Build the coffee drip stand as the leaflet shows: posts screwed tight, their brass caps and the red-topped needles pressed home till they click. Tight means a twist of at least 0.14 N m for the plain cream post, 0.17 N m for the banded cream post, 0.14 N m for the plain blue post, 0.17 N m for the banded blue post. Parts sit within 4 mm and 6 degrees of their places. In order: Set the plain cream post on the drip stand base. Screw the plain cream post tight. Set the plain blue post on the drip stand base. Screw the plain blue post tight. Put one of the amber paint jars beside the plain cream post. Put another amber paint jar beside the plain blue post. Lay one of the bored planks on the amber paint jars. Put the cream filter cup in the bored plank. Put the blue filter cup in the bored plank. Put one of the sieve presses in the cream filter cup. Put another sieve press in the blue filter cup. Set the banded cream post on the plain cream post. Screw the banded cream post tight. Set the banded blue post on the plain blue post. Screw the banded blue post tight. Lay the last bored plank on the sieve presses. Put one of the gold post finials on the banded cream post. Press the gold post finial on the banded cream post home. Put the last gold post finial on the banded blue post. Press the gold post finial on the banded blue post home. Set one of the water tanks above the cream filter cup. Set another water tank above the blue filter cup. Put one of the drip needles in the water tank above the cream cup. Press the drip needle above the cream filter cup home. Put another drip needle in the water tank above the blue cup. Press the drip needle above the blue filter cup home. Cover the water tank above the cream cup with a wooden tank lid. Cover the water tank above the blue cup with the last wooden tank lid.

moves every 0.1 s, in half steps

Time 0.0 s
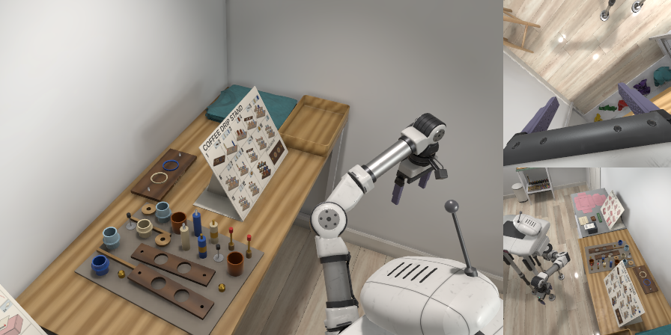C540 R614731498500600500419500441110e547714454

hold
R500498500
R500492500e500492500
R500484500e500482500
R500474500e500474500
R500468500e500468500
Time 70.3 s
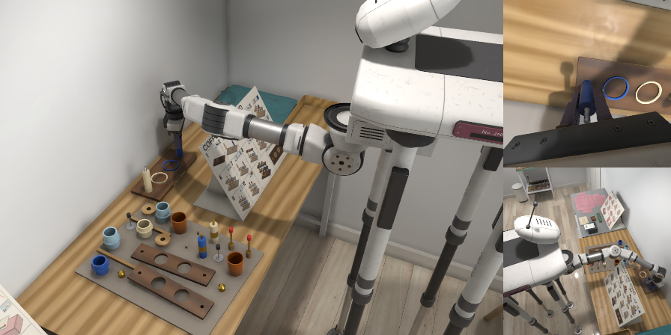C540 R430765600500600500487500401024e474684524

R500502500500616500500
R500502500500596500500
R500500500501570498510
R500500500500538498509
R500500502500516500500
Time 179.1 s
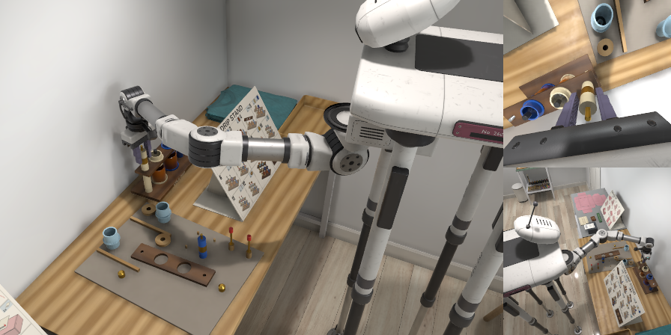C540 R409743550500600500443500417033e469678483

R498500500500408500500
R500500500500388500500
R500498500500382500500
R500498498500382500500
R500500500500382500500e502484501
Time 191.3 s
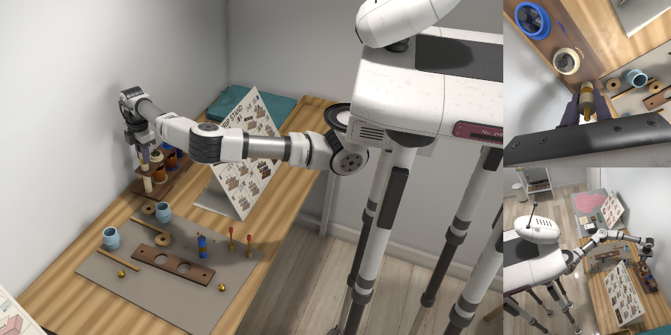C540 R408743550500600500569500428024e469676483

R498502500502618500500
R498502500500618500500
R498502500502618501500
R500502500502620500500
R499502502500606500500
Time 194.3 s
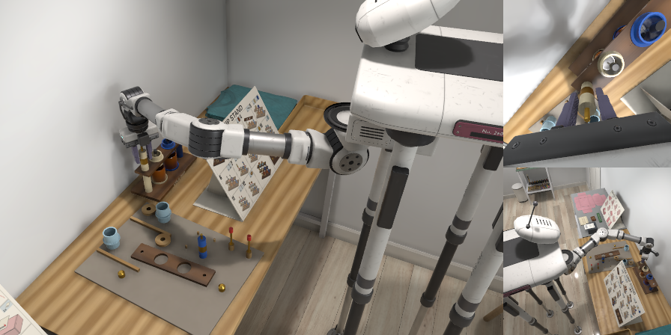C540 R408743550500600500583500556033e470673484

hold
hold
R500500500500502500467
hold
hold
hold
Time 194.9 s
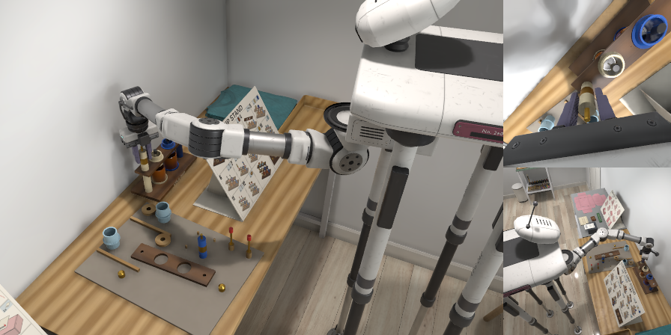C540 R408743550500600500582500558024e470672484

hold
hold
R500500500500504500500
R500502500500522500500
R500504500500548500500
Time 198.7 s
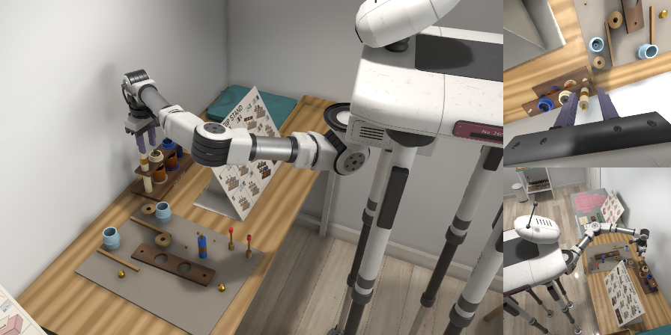C540 R416723540499600500448500415037e475666466

R573526405501460498500
R573532405501460498504
R571532408500460498500
R571532408500460498500
R571534406500462498500
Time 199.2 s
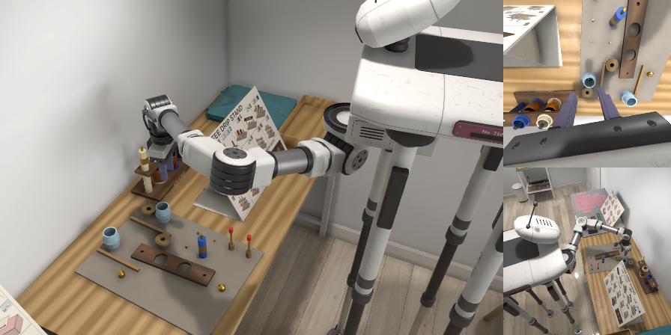C540 R436730514499600500483500401041e489664440

R571534406500462498500
R571534408500462498500
R570536410500462500500
R568542411500462500500
R561552418500466498500
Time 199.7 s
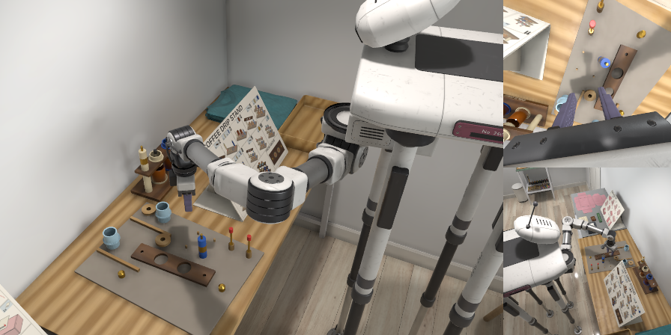C540 R452739493499600500514500401041e509664420

R550562433500470498500
R536560453500480498500
R519546475500490500500
R506526492
hold
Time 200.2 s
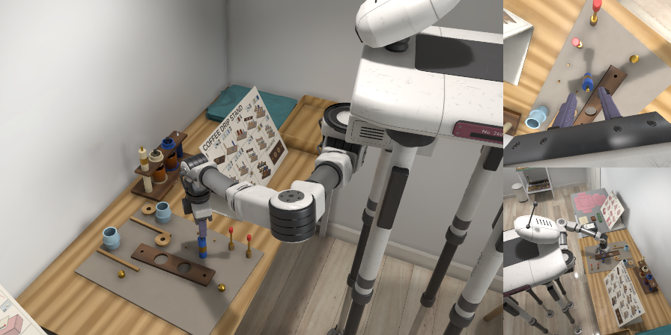C540 R462752480500600500532500405041e518669413

R500502500
hold
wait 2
R500516498
R499534496
R500552498
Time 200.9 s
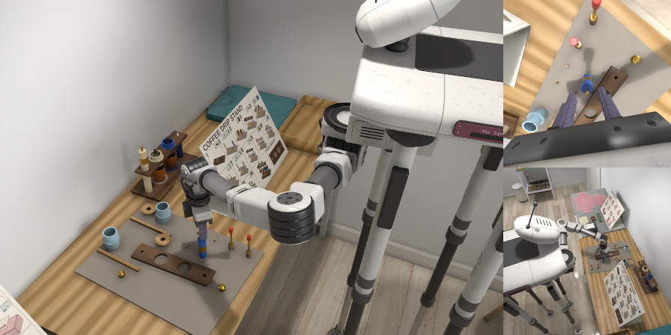C540 R462754480500600500532500405041e518670413

R498560500500498500500
R500562502
R500556500500500500500
R500542500
R500526500
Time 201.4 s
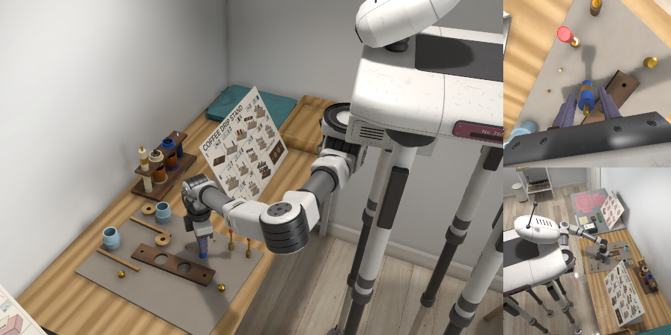C540 R461769480500600500532500405041e515678414

R500512502
R500504500
hold
R500500500500500500460
hold
hold
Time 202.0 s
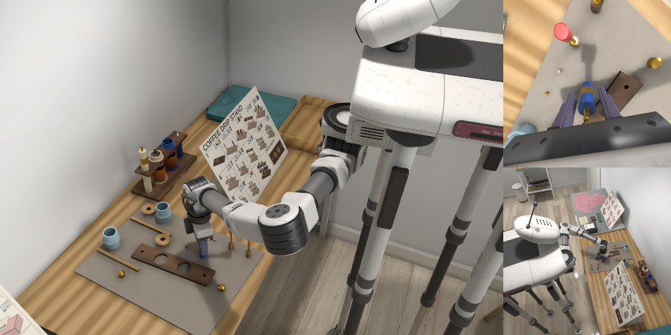C540 R461771480500600500532500405041e514679414

hold
hold
hold
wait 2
R500478500
R498454500
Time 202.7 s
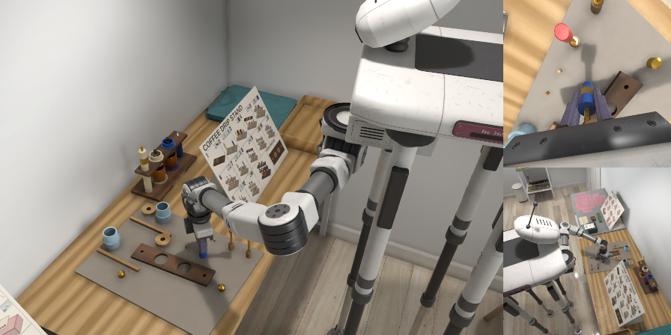C540 R462771480500600500532500405024e514678414

R494424508500496500500
R486410520500490500500
R473408541500482500500
R461418560500476498500
R450436577500470498500
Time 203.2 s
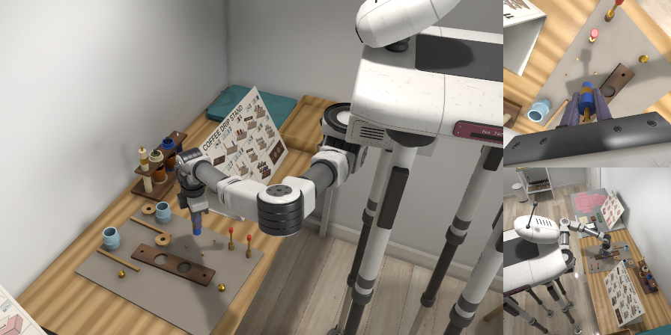C540 R456749487500600500543500410024e511667418

R446450584500464500500
R445460591500462502500
R446464595500462502500
R452468595500462500500
R458470596500462500500
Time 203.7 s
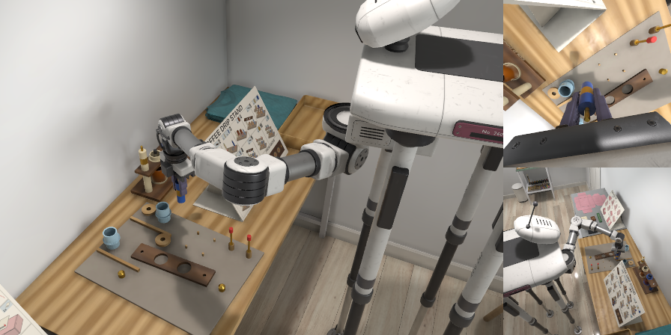C540 R443738510500600500569500428024e492663436

R463472597500462502500
R466474600500462502500
R470474601500462500500
R474476602500462500500
R478476601500462502500
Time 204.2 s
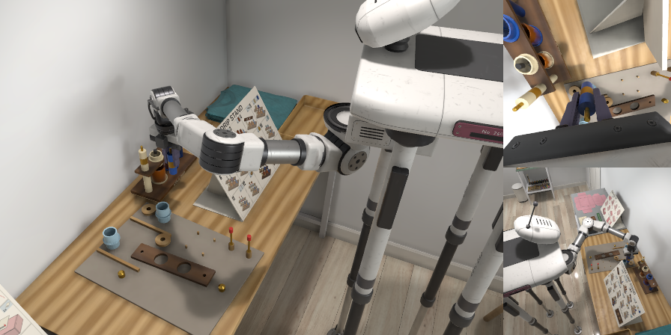C540 R435732536500600500589500455024e479660458

R481478603500460502500
R483478604502462500500
R485480604502462500500
R489482605500462502500
R491482605500462502500
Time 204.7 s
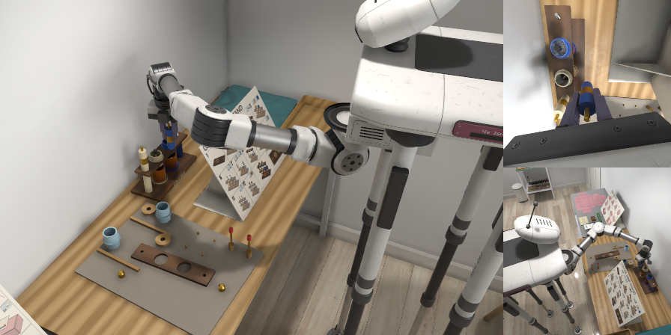C540 R431726562500600501599500487024e473660482

R494482606500462502500
R494484608500462500500
R497490610500462500500
R498498605500462500500
R499518593500466502500
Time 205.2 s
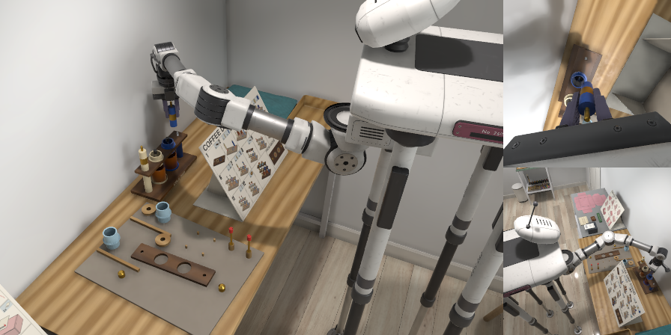C540 R429723589501600500598499521024e473663510

R499534574500474502500
R498538546500484502500
R498530519
R499516502
hold
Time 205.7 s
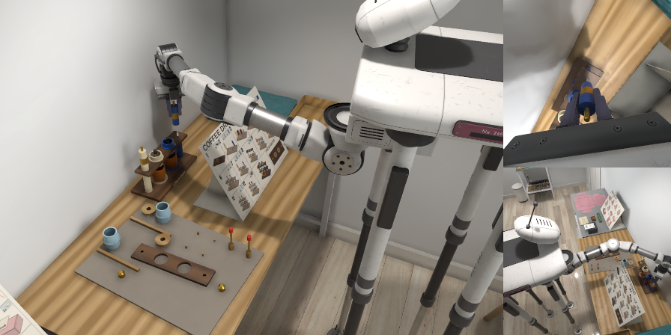C540 R429730600500600500594500534024e475668521

R500500500
hold
R500500500
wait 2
R502514501500494500500
R502530501502488500500
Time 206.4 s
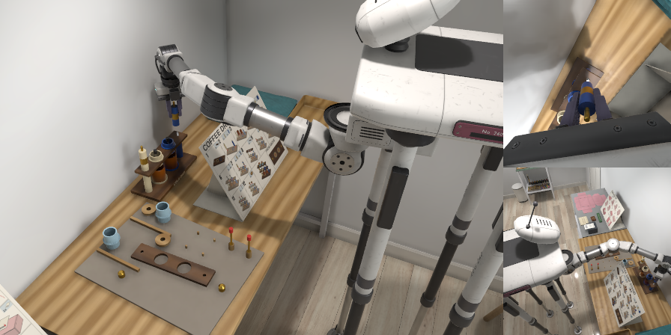C540 R429732600499600501593500536024e475668521

R502544501502488500500
R502546500500492500500
R502538501
R502526500
R500518500
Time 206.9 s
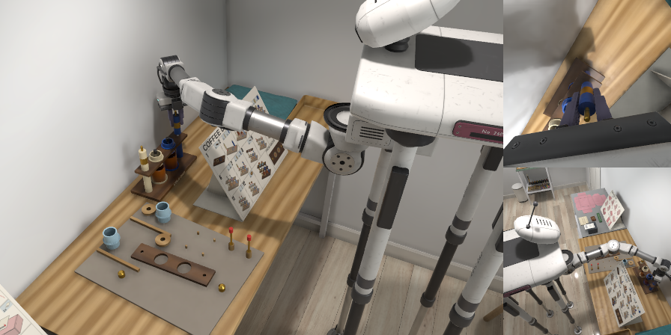C540 R430741600500600501591500540024e474673521

R500514500
R500508500
R500504500
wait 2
R500504500500522500500
R500504500500550500500
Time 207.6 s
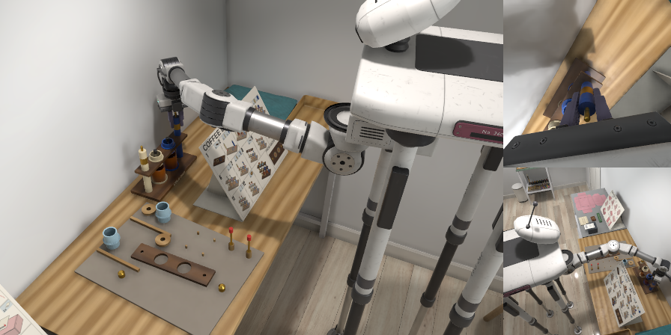C540 R430742600500600501593500536024e474674521

R500504500500582500500
R500504500500604500500
R500504500500616500500
R500504500500620500500
R500504500500620500500
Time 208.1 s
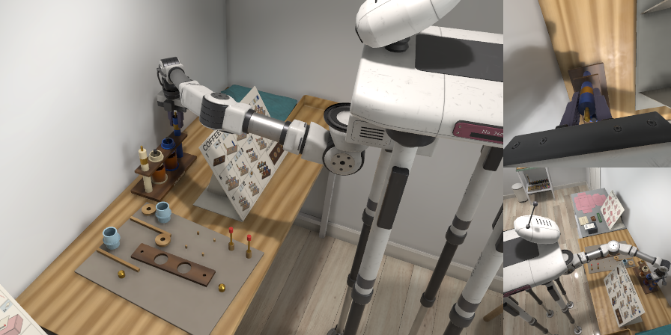C540 R430742600500600501593500462024e474676520

R500504500500620500500
R500504500500620500500
R500504500500620500500
R500504500502620500500
R500504500502620500500
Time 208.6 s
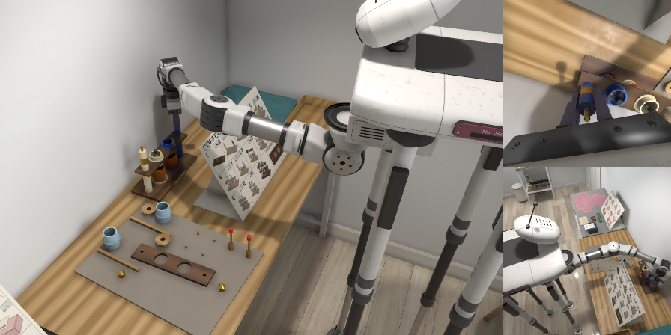C540 R430742600500600500505500400024e473678520

R500504500502620501500
R500504500502616501500
R500502500500598500500
R500500500500572500510
R500500500502540500509
